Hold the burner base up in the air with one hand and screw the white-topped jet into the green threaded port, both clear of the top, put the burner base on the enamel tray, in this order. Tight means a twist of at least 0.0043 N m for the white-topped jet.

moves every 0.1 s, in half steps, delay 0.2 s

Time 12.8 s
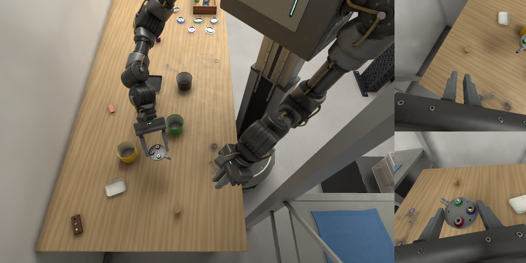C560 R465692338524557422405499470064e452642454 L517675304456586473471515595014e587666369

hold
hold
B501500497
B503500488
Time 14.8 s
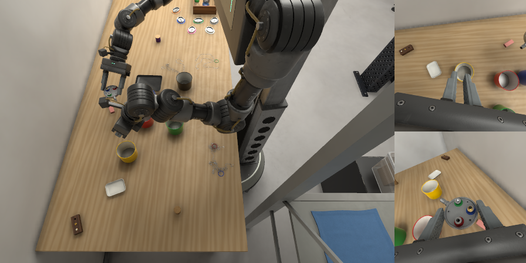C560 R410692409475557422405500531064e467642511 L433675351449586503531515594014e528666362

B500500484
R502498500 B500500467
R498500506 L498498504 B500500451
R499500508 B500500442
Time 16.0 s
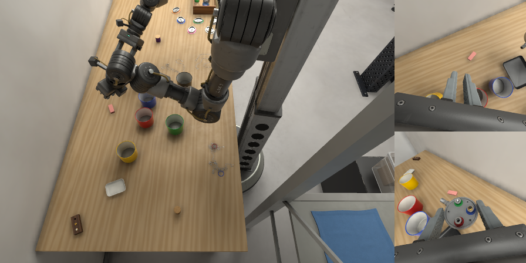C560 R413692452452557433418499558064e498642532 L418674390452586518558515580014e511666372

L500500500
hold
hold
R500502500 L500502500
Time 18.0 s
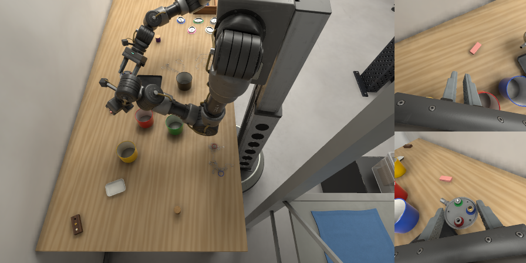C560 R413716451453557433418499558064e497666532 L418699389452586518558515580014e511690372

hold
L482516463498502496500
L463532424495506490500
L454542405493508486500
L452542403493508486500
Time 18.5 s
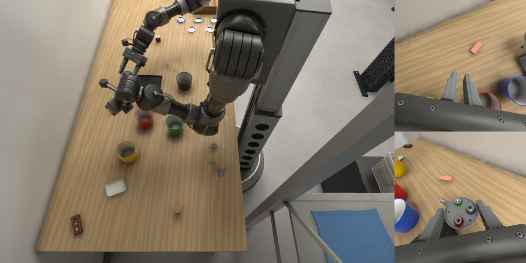C560 R413716451452557433418499558064e497666531 L415702382455587518560515579014e508689376

L454542399491506487500
L454540401491506489500
L454538399491506489500
L454538401493506488500
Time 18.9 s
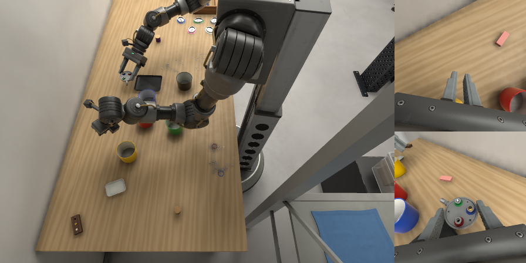C560 R413716451453557433418499558064e497666532 L406709365463592516564513576014e495686375

L456536401491506487500
L460530400491506487500
L467518396491508489500
L477504395493508488500
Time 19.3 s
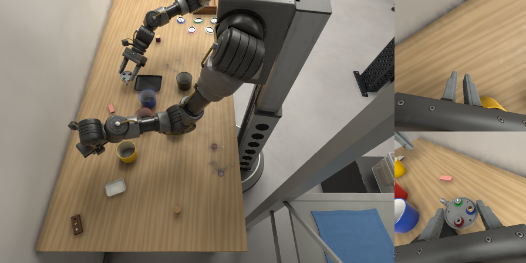C560 R413716451453557433418499558064e497666532 L397717346472595513569510572014e482681363

L489488392493506488500
L497476390493506488500
L501470390493508488500
L501466388491508487500
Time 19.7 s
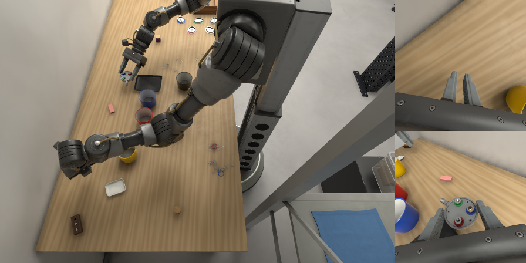C560 R413716451453557433418499558064e497666531 L393717325481598510573508568014e472675349

L501466388491506487500
L503466386491506487500
L503466388493508488500
L503468392493508488500
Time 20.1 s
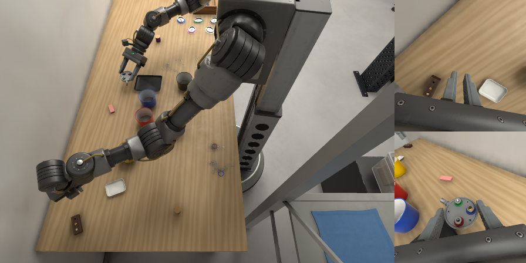C560 R413716451453557433418499558064e497666531 L393710299491600504578504563014e466666333

L502486404493506488500
L501508422493504490500
L501542454
L501560480
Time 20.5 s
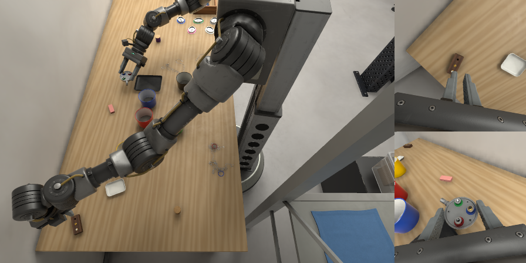C560 R413716451452557433418499558064e497666531 L394707282499600501580500560014e461654319

L502548498
L500520502
hold
hold
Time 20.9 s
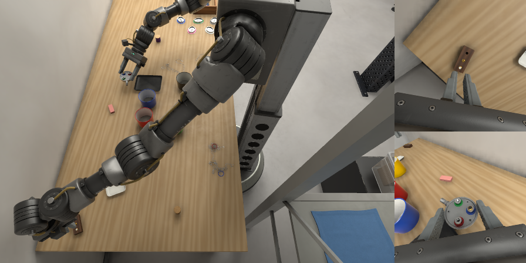C560 R413716451453557433418499558064e497666531 L394716277500600500581500559014e460651316

hold
L500524500500506500500
L500548500500508500500
L500550500500508500500
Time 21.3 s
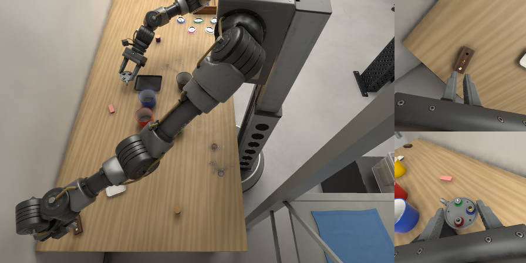C560 R413716451453557433418499558064e497666531 L394717277500600500581500558014e460651316

L500536498
L500524500
L500518500
hold
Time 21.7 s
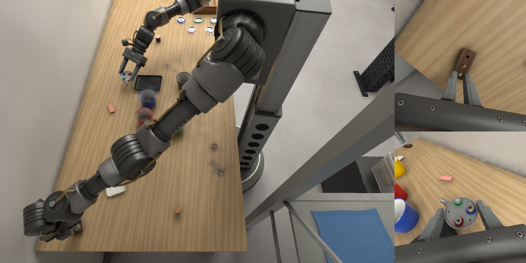C560 R413716451453557433418499558064e497666531 L394725277500600500583500555014e457646315

hold
hold
L502500500500500500486
hold
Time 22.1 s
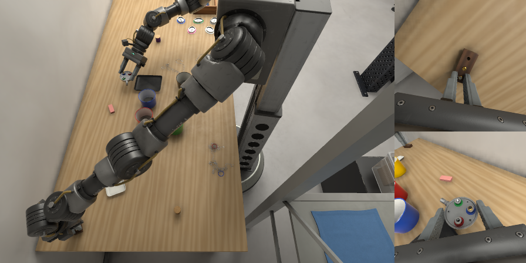C560 R413716451453557433418499558064e497666531 L394727277500600500583500555014e456644314

hold
hold
hold
hold
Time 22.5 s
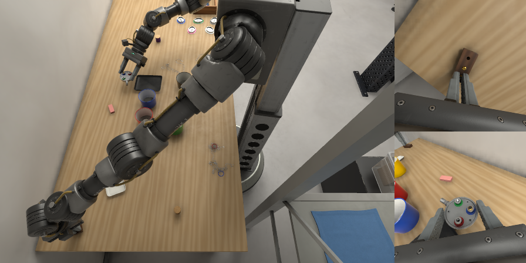C560 R413716451453557433418499558064e497666531 L394727277500600500583500555006e457645314

L500492500
R498498498 L500482502
R496498496500502502500 L498460502
R494498496 L499444508
L494444532502492502500
R496498498 L492460565504482502500
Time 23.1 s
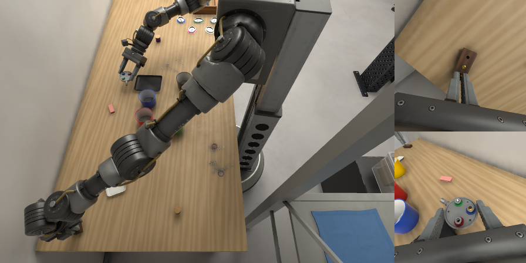C560 R412716451452557434419499558064e497666531 L393721277500600500583501555006e460650316

R494498496500502502500 L486480595506474502500
R492498497 L481494611506470504500
R492498495500502504500 L480504622506468504500
R490496493500502504500 L480504622506468504500
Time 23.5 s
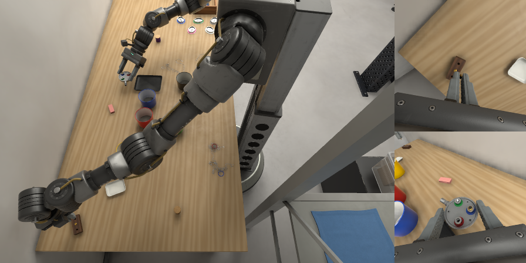C560 R411715450451557434419498559064e497666530 L391714294497600502574500568006e462660327

R487496491500504504500 L479504620506468504500
R481494489500504506500 L479504620506468504500
R477494487500506506500 L479504618506468504500
R475492484501506508500 L479504618506468506500
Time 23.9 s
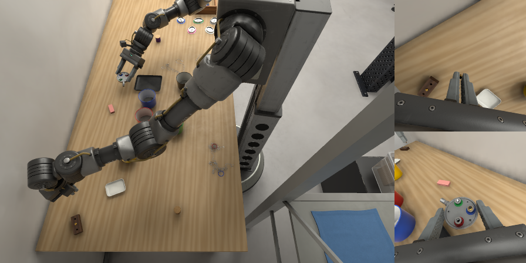C560 R408715449448556435420496560064e496667528 L387715315494600505559500581006e463667342

R473492482501506508500 L479502618506468506500
R473492482501506508500 L481502617506468506500
R473492482499508508500 L483496617506470504500
R473492482501508508500 L489490615506470504500
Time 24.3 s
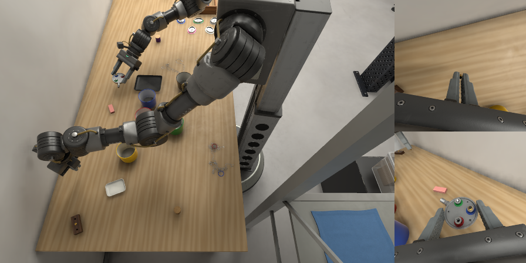C560 R403714446443553437423492563064e494668524 L383716339489599507539498592006e464670354

R473492482501508508500 L493478615506470506500
R471490482501506510500 L501472614506470506500
R473492484501506510500 L505466614506470504500
R473492484501506508500 L507464612506470504500
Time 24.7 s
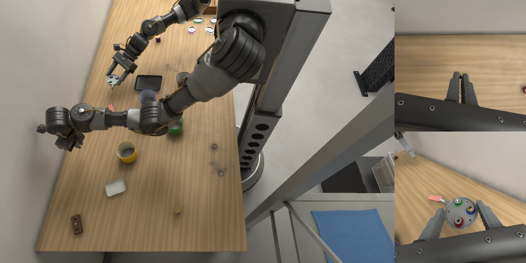C560 R397712442437550440427488567064e492669519 L381713362484598508519495598006e466671364

R473492482501508508500 L507462612506470504500
R473492482501508508500 L507462612506470504500e492488535
R475492484501506508500 L507460612506470504500
R477492485501506508500 L507462610506470504500
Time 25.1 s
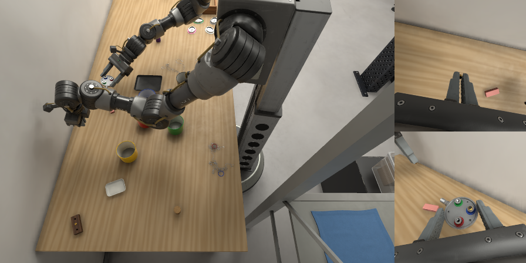C560 R392711438432546444431483570064e491670513 L382706384480598508498491600006e467671371

R479494487498506506500 L507462612506470504500
R481494489498506506500 L509462612504470504500
R483494491500504506500 L509460612504470504500
R485496491 L507464608506472504500
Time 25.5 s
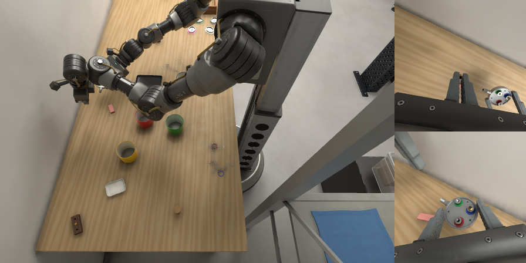C560 R387709435427542446435480573064e489670508 L384697409475597507475487596006e464666379

R487496491500502504500 L502484592506476504500
R490496493500504504500 L494510568504482504500
R490496493500504504500 L488532539502490502500
R490496493 L487540517
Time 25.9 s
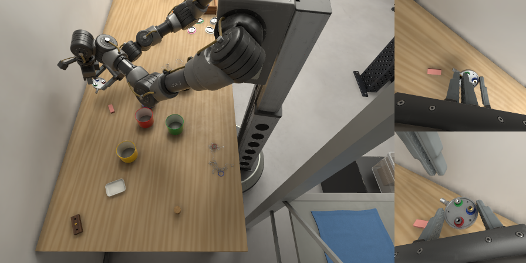C560 R384709434425540448437478574064e488670505 L384693426472596506460483590006e462660391

R494496494500502502500 L492530502
hold
L500502498
hold
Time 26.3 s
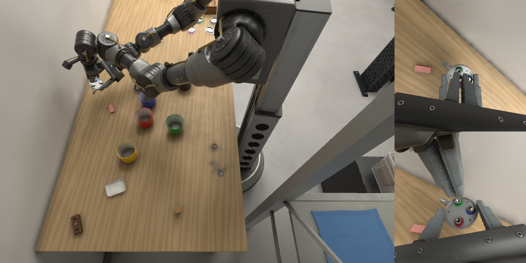C560 R382708432423539449438477575064e487670504 L382700430472596506458482589006e463659395

hold
L498510498
L496520496502498502500
L496520498
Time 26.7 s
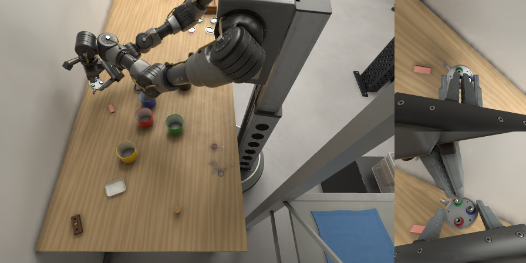C560 R383708432423539449438477575064e487670504 L382700430471596505458482589006e464659395

L498514500
L498510500
L498508500
hold
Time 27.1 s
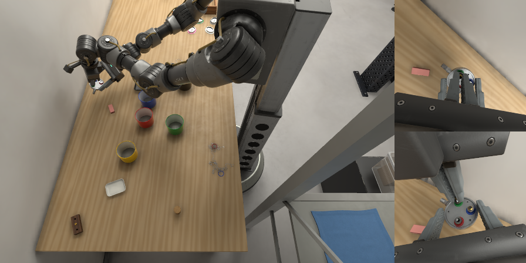C560 R383708432423539449438477575064e487670504 L382704430471595506457481588006e465660396

hold
hold
L500500498486542505500
L500500500472586508500
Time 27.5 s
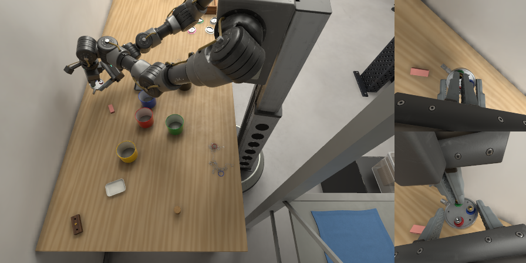C560 R382708432423539449438477575064e487670504 L381704430471595506457481588006e465660396

L500500498464610508500
L500500498464612506500
L500500500464612506500
L500500500466610506500
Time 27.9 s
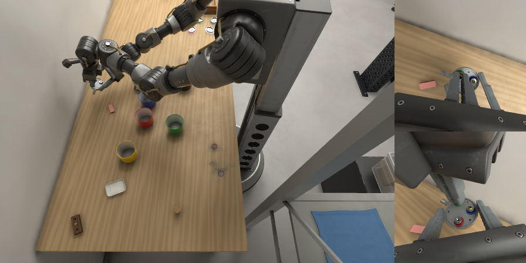C560 R382708432423539449438477575064e487670503 L381704430470595506512498599006e465663391

L500500500466612508500
L500500500464614508500
L500500498464612508500
L500500498464612506500
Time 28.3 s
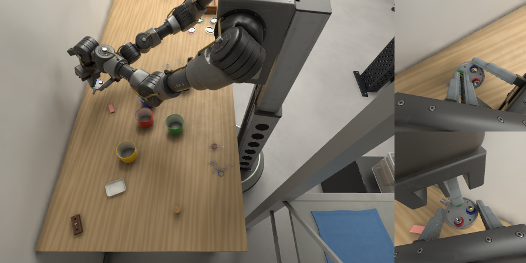C560 R382708433423539449438477575064e487670503 L381704430470595507577520561006e464664387

L500500500464612506500
L500500500464612508500
L500500500466610508500
L500500500466610506500
